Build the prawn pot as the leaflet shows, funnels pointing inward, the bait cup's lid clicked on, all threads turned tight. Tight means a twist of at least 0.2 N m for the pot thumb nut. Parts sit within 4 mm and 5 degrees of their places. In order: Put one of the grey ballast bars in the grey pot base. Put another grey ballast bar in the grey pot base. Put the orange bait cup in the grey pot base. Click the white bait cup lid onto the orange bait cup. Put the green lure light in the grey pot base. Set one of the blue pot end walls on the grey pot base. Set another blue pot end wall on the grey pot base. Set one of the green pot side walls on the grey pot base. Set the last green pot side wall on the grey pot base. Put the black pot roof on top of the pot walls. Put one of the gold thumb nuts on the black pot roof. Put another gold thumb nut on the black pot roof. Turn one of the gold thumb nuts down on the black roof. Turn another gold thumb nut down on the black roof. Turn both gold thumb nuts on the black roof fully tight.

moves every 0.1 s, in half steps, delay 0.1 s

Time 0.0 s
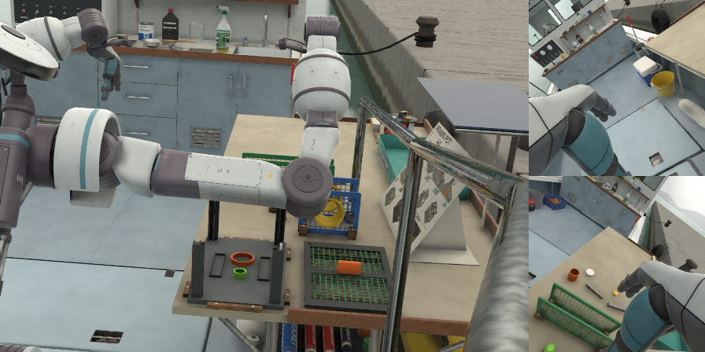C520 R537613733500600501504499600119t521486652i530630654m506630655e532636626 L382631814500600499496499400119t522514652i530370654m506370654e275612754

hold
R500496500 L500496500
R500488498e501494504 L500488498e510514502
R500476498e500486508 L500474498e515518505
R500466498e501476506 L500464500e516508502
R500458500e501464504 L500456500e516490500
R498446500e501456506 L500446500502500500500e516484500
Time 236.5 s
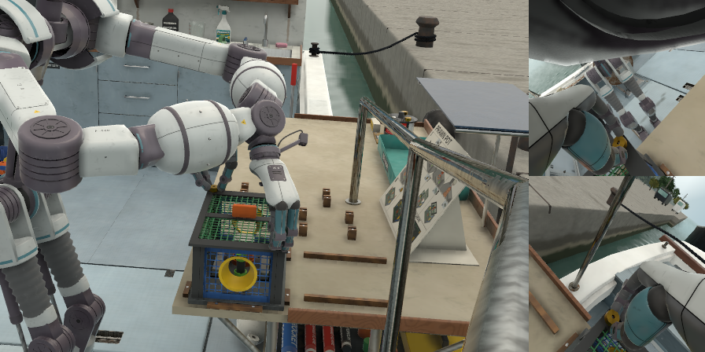C520 R517651587499600501528501404012t516543652i529579653m506571652e408602559 L476650663500600500594500466015t522461653i530422655m506429652e492593759

hold
R504502499500500500500t517521493i500489497m500499500 L504502499500500500500
L504502499
hold
Rt514519493
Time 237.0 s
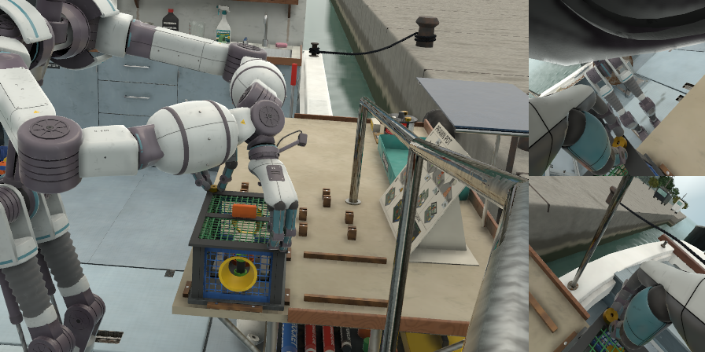C520 R516651587499600501527502404009t519544652i528579653m506570651e407602559 L476650663500600500594500466015t522461653i531423654m506428652e492593759

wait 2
R512500500t507509497i500494498 Lt498493498i499506498
R516498501t500499500i500499500 L504502499t500499500i500501500m500501500
R521496503499500496500i500501500m500501500 Lt500501500i500499500m500499500
R521496503t502500500 L504502501500500502500
R517494503499476496500t505501500i500501500m500502500 L504500501500480502500t499501500i500500499m500498500
R510492500500436498500t505502500i500501500m500502500 L505500503500450502500t499501500i500500499m500498500
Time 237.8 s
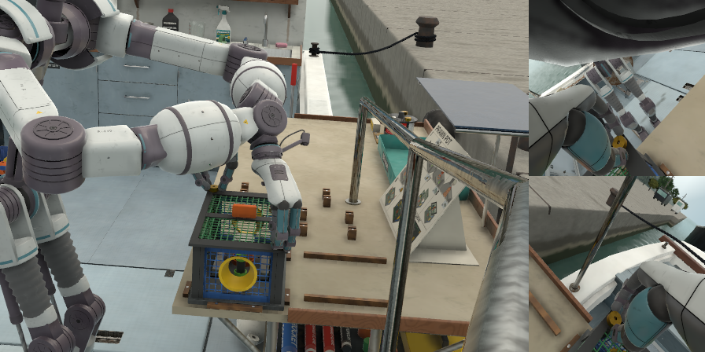C520 R519650587500600501528501404016t515539652i528580654m506571652e409602559 L477650663499600500594501467018t522463653i531420655m506427652e492593759

R506492499500404498500t505501499i500504500m500503500e418472449 L503500504500426500500t500504500i500497500m500496500e495510570
R502494498502392498500i500503500m500503500e410468448 L500500502500418500500t500503500i500497500m500496500
R500496498502394498500t503504498i500501500m500503499 L500500502498420500500
R499500496504400499500i500498500m500501500e429474465 L502502502498422502500i500499500m500497501
R501500496504406499500t500505499i500497500e447470472 L502502502498428502500i499501500m500497501
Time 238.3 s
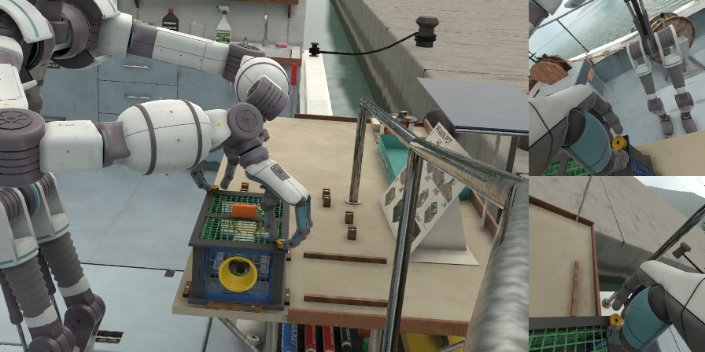C520 R519649587499600500584500446022t521537652i528583654m506576652e393596550 L477650663500600501598500521025t522466653i531417654m506422653e490595774

R503496495504414497500i500497500m500499500 L502498500498434500500t500501500i499501500m500497501
R501498496504422497500i500497500 L500500500498440500500e488494565
R501500494504438497500t497505499 L500500500498452500500m500498501
R503500493502466498500i500499500 L500500500498472500500
R504502497502488498500t497505499 L500500498
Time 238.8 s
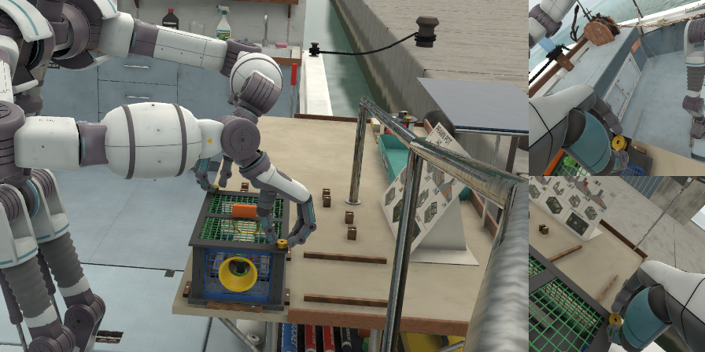C520 R519649587500600500599500517018t521539652i528579654m506575652e385592546 L477650664499600500571500570028t522466653i530418654m506418654e488594790

Rt497505499
Rt496505499
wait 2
Rt496505498
L504502497
hold
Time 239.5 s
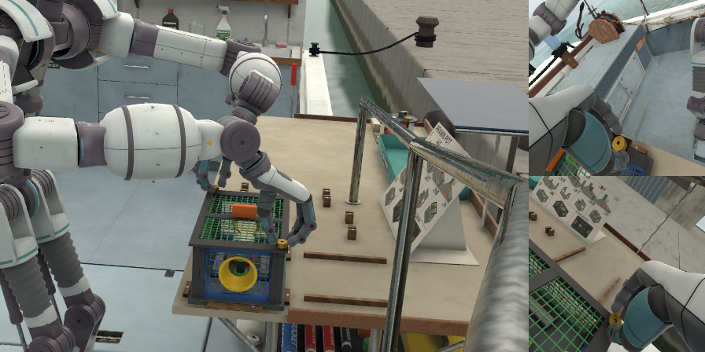C520 R519649587500600501598499518018t520539652i528579654m506575652e385592545 L477650664499600500570501571028t522466653i530418654m506418655e487595791

hold
hold
R504506497 L500504500
R504508497t501499501i501502501m500504503 L500506500t500499500i500501500m500502500
R504510497t502497502i501498501m500500503 Lt500496500i500504500m500505500
Rt502497502i501498501
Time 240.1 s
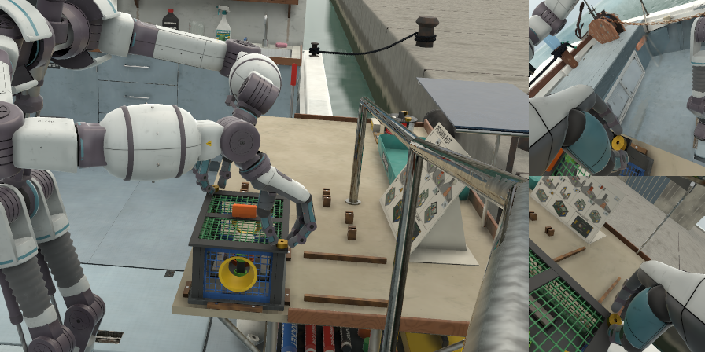C520 R519649587501600501598499518020t519538652i529580654m505577653e385592546 L477651664499600500570501571027t522466653i530418654m506418655e487595791

Ri501496500m500497500 Lt500496500i500504500m500505500
R502500500t501506499m500499499 Lt500497500i500499500m500504500
Rt502517495i500493497m500497498 Lt500495499i500504499m500502499
Rt503525492i499487495m501495497 Lt501487496i500510497m500503498
Rt503525492i499486495m501494498 Lt502480493i499515495m500505497
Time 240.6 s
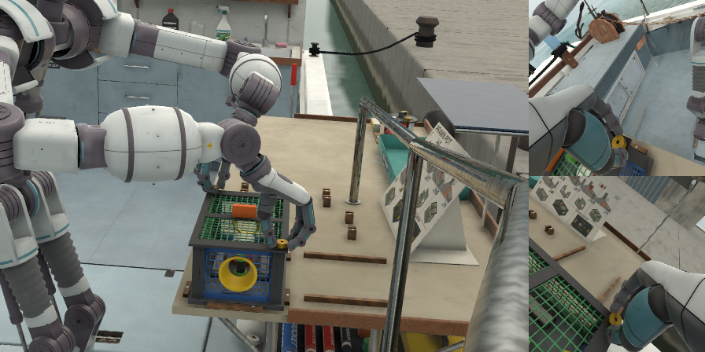C520 R519650587500600501598499518018t521537653i530576654m506574653e385593546 L477651663499600500570501571019t522462653i530421655m506425654e487595791

Rt503525492i500485495
Lt502479493i499516495m500505498
Lt502478493i500517495
hold
Rt502524492
Lt502477492
R504498501500510500500t502522493i499487496 L500500500500506500500
R502498502500530500500 L500500500500520500500t502478493
R502498502500548500500 L500500500500530500500
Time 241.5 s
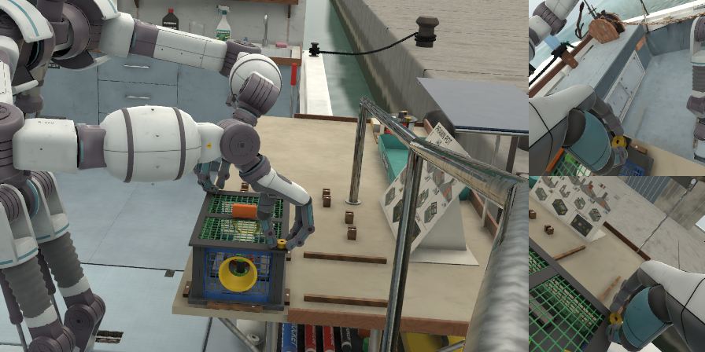C520 R519650587500600501599499516015t521538653i531576654m506572653e385593545 L477651664499600500571501571015t522460652i531422655m506427653e487595791

R502498500500554500500t503521494e511498504 L500500500500534500500
R502498500498556500500t505520494i498488496m500497499 L500500498502536500500t500480493m500503499
R504498499498556500500t507519495i498489496 L500500500502536500500
R504498499498556500500t509518495i498490496 L500502500502536500500t498481493i499517494e510494462
R502498498498554500500t511518495 L500502500500534500500t498481494i499516495m500501500
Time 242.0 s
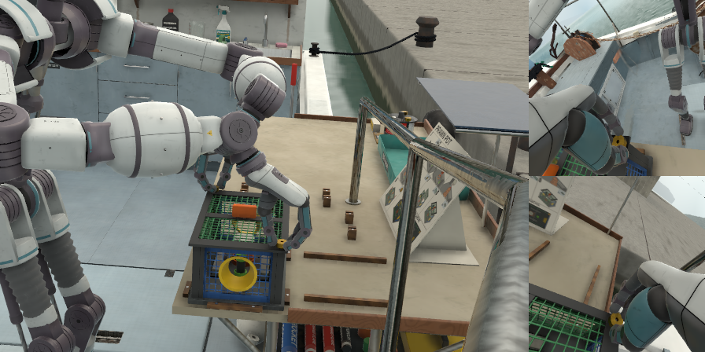C520 R519650587500600501596500473015t515538652i530575654m506573653e387593547 L477651663499600499587501548015t524460653i530421655m506428652e488596783

R502498502498548498500t511517496i499491497m500498499 L500500498500530500500t498482494
R502496502498536498500t512517496 L500500500502522500500
R502496502500524500500e522498509 L500500500502516500500t497483494m501500500
R502498502500520500500t514517496 L500500500502512500500
R502498500498520500500 L500500500500512500500t497484495i499515495
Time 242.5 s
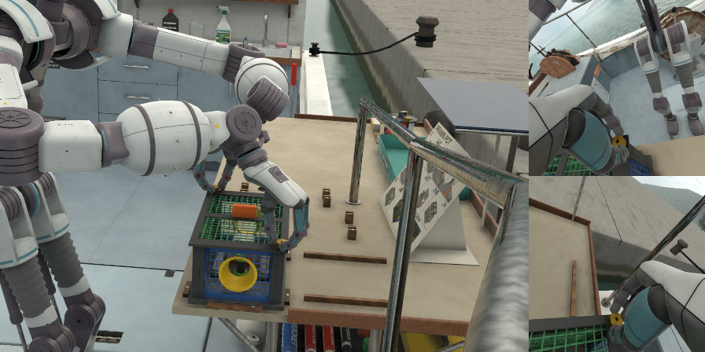C520 R519650587501600501582500443015t516538653i530576654m506572653e393595549 L477651663499600500596501529014t524459652i530421655m505429653e490595777

R502498500498520500500 L498502500500512500500t496484495
R504498499500520500500 L498502500500512500500
R502498498500520500500 L500500502500512500500
R502498498498520500500t505518495i500490497m500495498 L500500502502512500500
R500498498498518500500 L500502502502512500500
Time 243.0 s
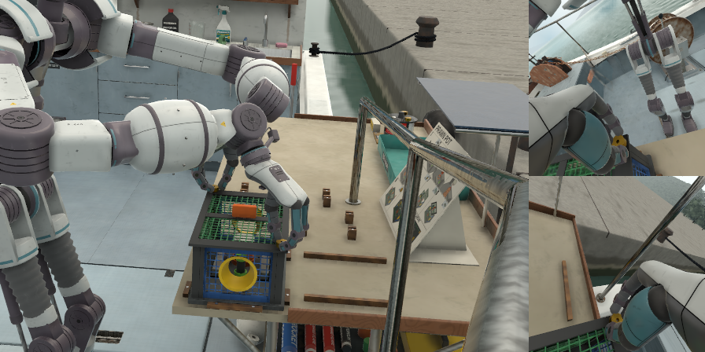C520 R519650587501600501571500430015t525539653i530575654m506574653e397596551 L477651663499600499598501519014t524459652i530421655m506429652e490596774

R500498498500518500500t501517495 L498502502500512500500
R499498496500520500500 L498502502500514500500
R499498496500520500500 L498500502500514500500
R499498496498520500500 L500500502502514500500t495484495i500516495m500499501e502490488
R499498496498520500500t502516495i499493497m501494497 L500502502502512500500
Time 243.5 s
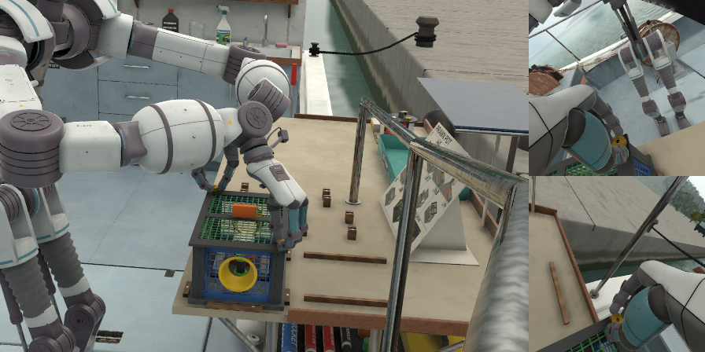C520 R520650587501600501560501420015t523538653i531574654m505574654e400598553 L477651663499600499600501509014t524459652i530421655m506429652e491596771

R500498498498520500500 L498502502500512498500
R500500500500496500500i499493498 L500500500500498500500t494485495i499517494
Ri499494498
L500500498i499516495m501503499
hold
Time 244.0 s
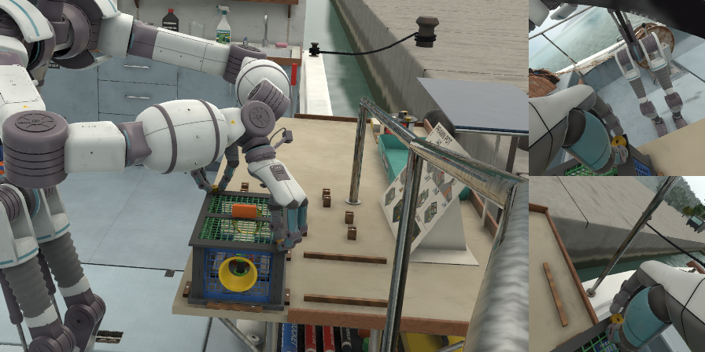C520 R520650587500600501556500417016t522538653i530574654m506575653e401598554 L477651663499600500600501506015t523459653i530421655m506426654e491595770

hold
R498500498t502510498i499495499m500495498 Lt496490497i500510497m500502499
R495498497t500502500i500499500m500499500 Lt499498499i500503499m500501499
R493498495500488500500t500499500i500501500m500501500 Lt500501500i500499500m500499500
R495496495500450502500
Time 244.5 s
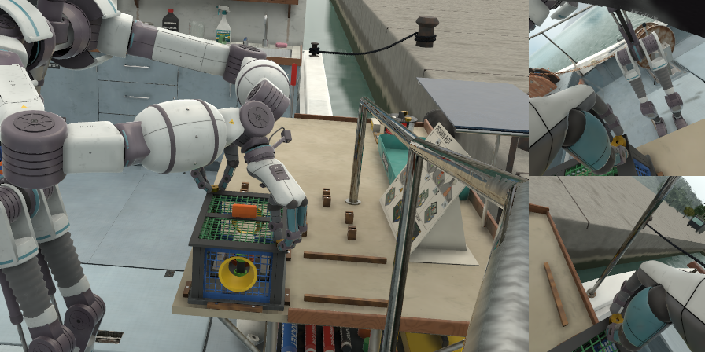C520 R519650587501600501557500418018t522537653i530576654m506575654e401598554 L477651663499600500600501506017t523460653i530420655m506426654e491595770

R495494497500414502500t500500499i500501500m500501500e429476463 Lt499501500m500499500
R495494497502400500500t500499500m500502500 Li500500499m500499500
R495496497502402498500t499497499i500502499m500504500e436466468 Lt500504500i500497500m500496500
R498500498504410499500 Lt500504500i500497500
R500500498504418499500t500498500i500501499
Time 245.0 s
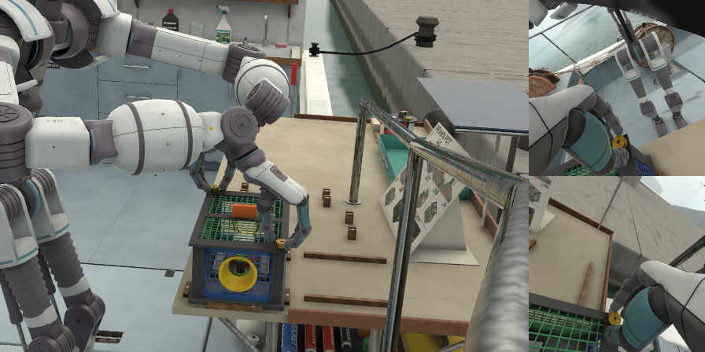C520 R518649586500600499597500475024t522535653i530580654m506579654e388593547 L477651663499600500600501506023t523464653i530418655m506423654e491595770

R502500500504424499500 Lt499501500i500501500m500497500
R502498500504448497500e493492495 Lm500497500
R500498500504476497500i500499500
Rm500501500 Lt499500500
Ri500501500m500502500
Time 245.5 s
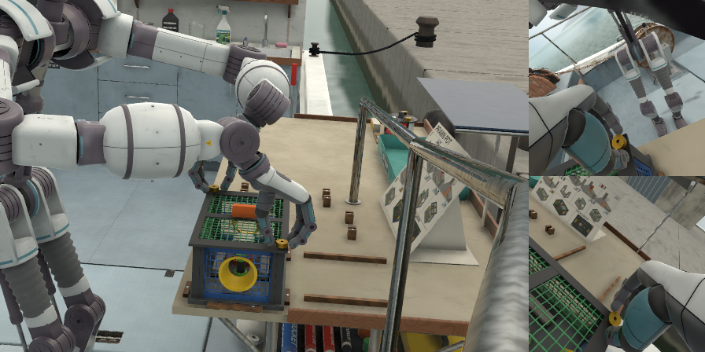C520 R519649586500600501598500519026t522533653i530581654m506580654e385590545 L477651663499600500600501506027t522466653i530418655m506418654e491595770

R500500500500500500500
Rt499500500i500501501m500501501
Ri500501501m500501501
R502502500
R500506502t500501500i499499500m500499500
R500508502t500504500i499496500m500496500
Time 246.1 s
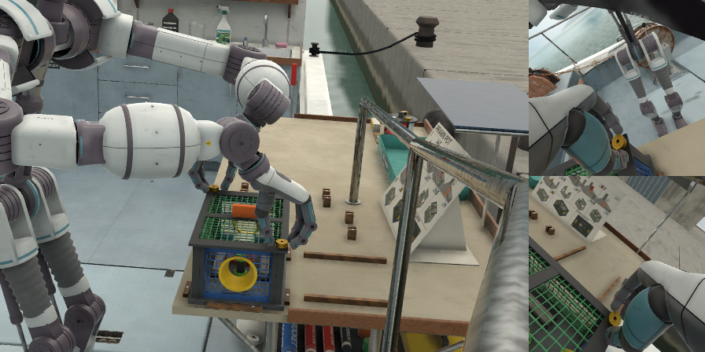C520 R519649586500600501598499519028t521533653i530582655m506582654e384590545 L477651663499600500600501506027t522466653i530418655m506418654e491595770

Rt500505500i500495500m500495500
Ri500495500m500495500
Rt500504500i501500500m500495500
Rt500504499i500496499m500499500
Rt501513496i500490497m500498498
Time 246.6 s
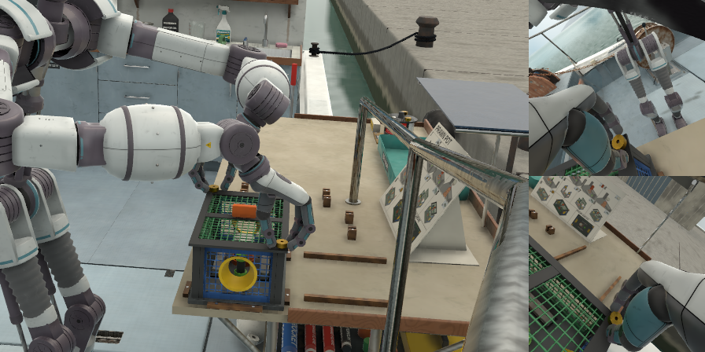C520 R519650587500600501598499519020t521537653i530579655m506577655e385591545 L477651663499600500600501506027t522466653i530418655m506418654e491595770

Rt502520493i499485495m500496497
Rt502520494i499485495
Rt502520494i499484495m500495499
hold
Rt501515495i499487496m500497499
Rt501515496
Rt501514496i500488496m500498499
R500498498498506500500t501515495
R500498498498526500500t501514496m501499500
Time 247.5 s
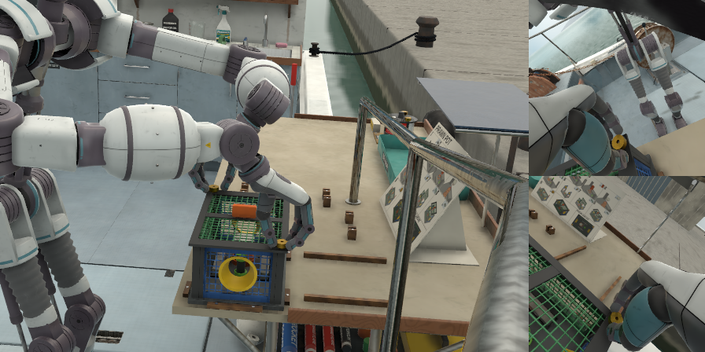C520 R519650587500600501598499518016t521539653i530577655m505574653e384591545 L477651663499600500600501506027t522466653i530418655m506418654e491595770

R500498500500544500500t501515495m501498499
R500498500500554500500t502517495i499486496
R502498498500554500500t503513496i498489496
R502498498498554500500t505515496i498488496
R502498498498554500500t507517496i498488496m500496499e526502510
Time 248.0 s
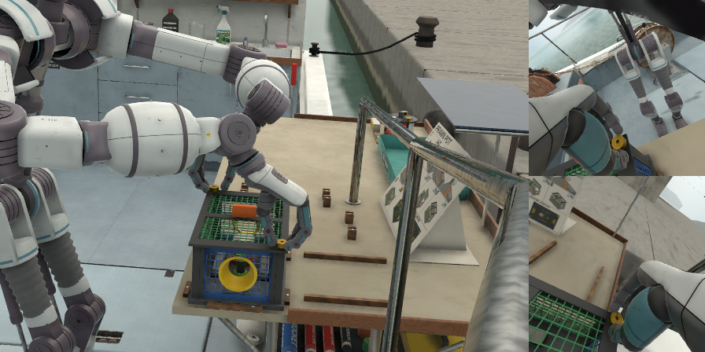C520 R519650587500600501598500480016t517539652i531576654m506575653e386592546 L477651663499600500600501506027t522466653i530418655m506418654e491595770

R500500498498556500500t509520494i499485495
R500500500498550500500t509522493m500497499
R500500502498536500500t510520494i499486495
R500500502498524502500t511518495i498487496
R500500502500520502500
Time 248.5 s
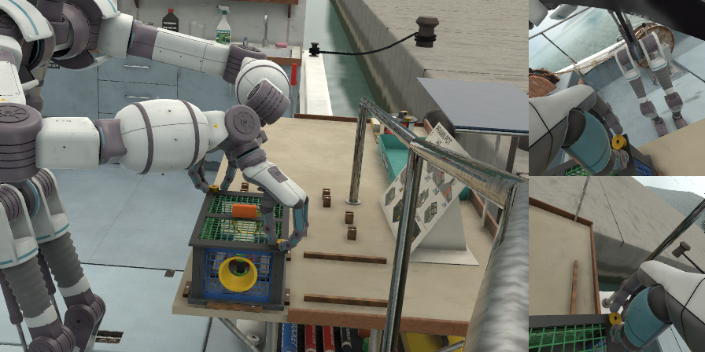C520 R519650587501600500583500444014t516540652i531577654m506572653e392594548 L477651663499600500600501506027t522466653i530418655m506418654e491595770

R500500500500520502500t512517495i498488496m500499499
R500500498500518500500t509516495
R500500498498518500500
R500502500498518500500t509517495e517498507
R502502502500518500500t508519495i500486496
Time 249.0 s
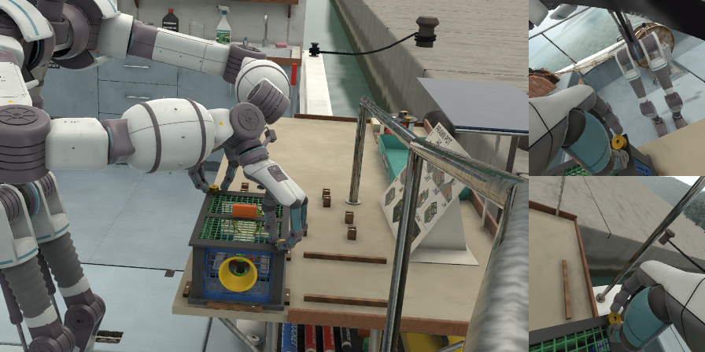C520 R519650587500600501573500432015t520539653i530577655m506572652e395595550 L477651663499600500600501506027t522466653i530418655m506418654e491595770

R502502502500518500500t509520494i500485495
R502502500500520500500
R502502500500520502500
R502502502500524502500
R502500500500500500500
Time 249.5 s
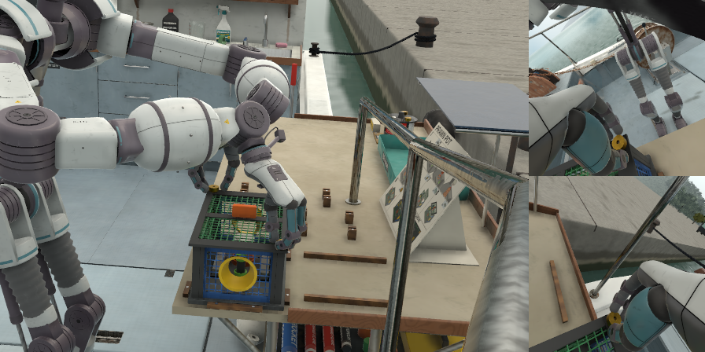C520 R518650587500600501562501421014t519539652i531577655m506572652e399595552 L477651663499600500600501506027t522466653i530418655m506418654e491595770

hold
hold
hold
hold
Rt507517495i498487496 Li500501499
Rt503508498i499494498 Lt500499500i500503499
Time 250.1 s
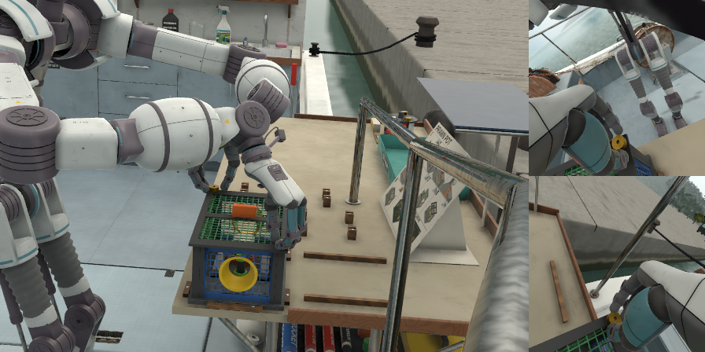C520 R519650587500600501563501422015t521539653i531577655m506572652e399595552 L477651663499600500600501506027t522466653i530418655m506418654e491595770

Rt500499500i501500500m500501500 Lt500501500i500501500
R500502498i501500500 Lt500499500
Ri500501500 Lt500496500i500502500m500501500
R500502500t501500500m500502500 Lt500492498i500505498m500503499
Rt501499500i500502500m500503500 Lt500501500i500499500m500501500
Rt501498500i500503500m500503500 Li500499500
Lm500499501
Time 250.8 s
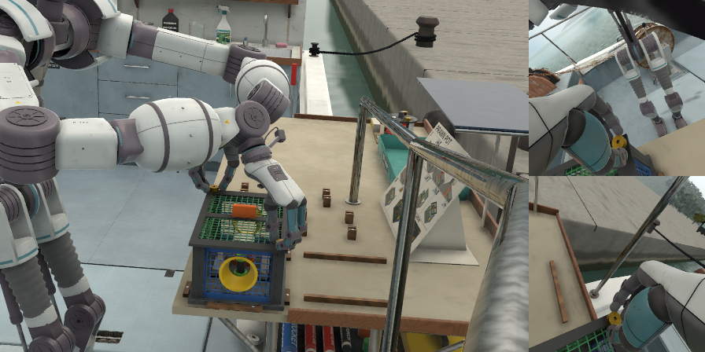C520 R518650587500600501563501422020t521536653i531579655m506574652e399595552 L477651663499600500600501506022t522462652i530420654m506420654e491595770

hold
Rm500502501 Lt500502500i500498500m500498500
R500482500500498500500t500497500i499503500m500507502 L500484500m500498500
R498456498500496500500t500493500i499506500m500511502 L498462500
R481426485500480500500m500510501 L494440513500484500500t500504500i500497500m500496500
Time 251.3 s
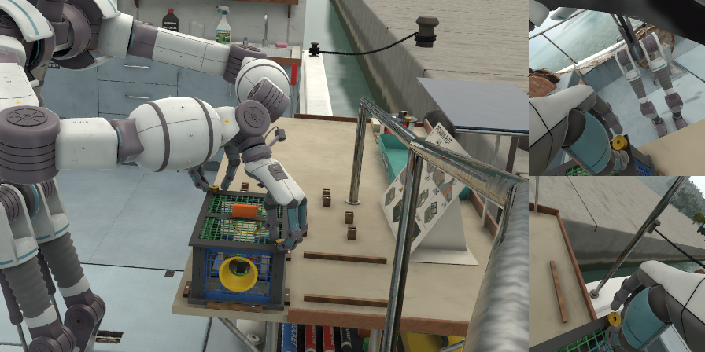C520 R519648587500600501563501423028t522533653i530583655m506580653e399595552 L477649663499600500600501506029t521467653i530417654m506418654e491595770

R456414467500456500500e420450459 L486430535500462500500t500506500i500495500m500494500e498466571
R435408450500434500500e382442447 L480428552500442500500e490464609
R428404447500422500500e368444451 L477426557500432500500e480462625
R437418452502432500500 L475434557500426500500e473466628
R455438461502452500500 L479436558498428500500e466462627
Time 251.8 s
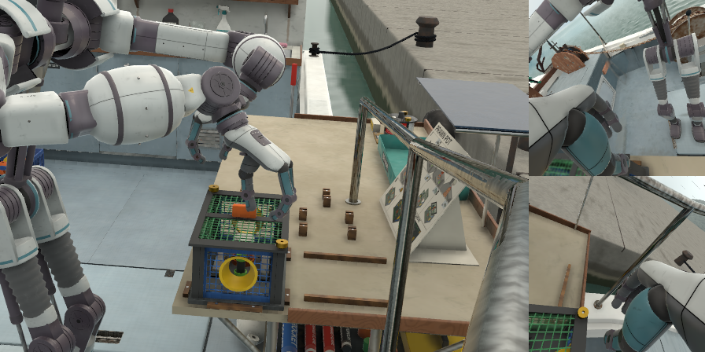C520 R507626577500600499591500459039t521528653i530588655m506588654e379584543 L473632673500600500589500545040t521472653i530412654m506412654e489587788

R476466478502474500500 L483446554498440502500e466466609
R492484491 L489456544498458502500
L492472528498476502500
R500502498
L498498500
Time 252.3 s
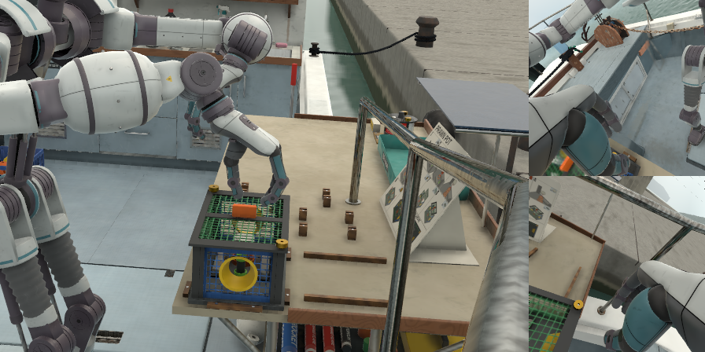C520 R502620573501600500597499474039t521528653i530588655m506588654e368580540 L469621683500600499565501576040t521472653i530412654m506412654e482579811

L500500498
hold
hold
hold
L498500502
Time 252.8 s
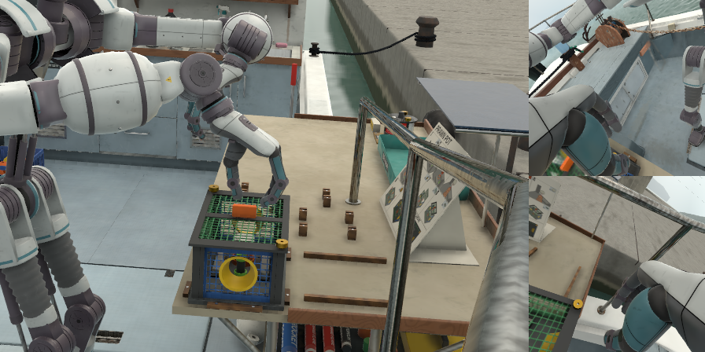C520 R502620573501600500597499474039t521528653i530588655m506588654e368580540 L469621683499600499566501576040t521472653i530412654m506412654e482579812

R500500500 L498500502
hold
hold
hold
hold
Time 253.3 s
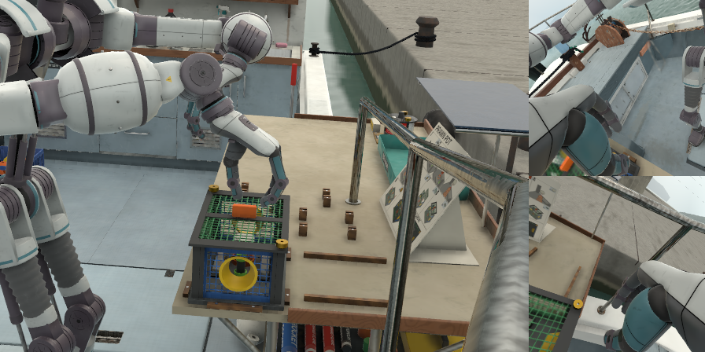C520 R502620573501600500597499474039t521528653i530588655m506588654e368580540 L469621683499600499566501575040t521472653i530412654m506412654e481579812

hold
hold
hold
hold
hold
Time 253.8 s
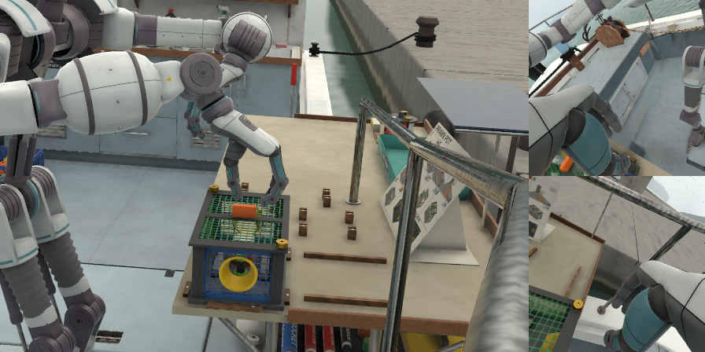C520 R502620573501600500597499474039t521528653i530588655m506588654e368580540 L469621683499600499566501575040t521472653i530412654m506412654e481579812

done
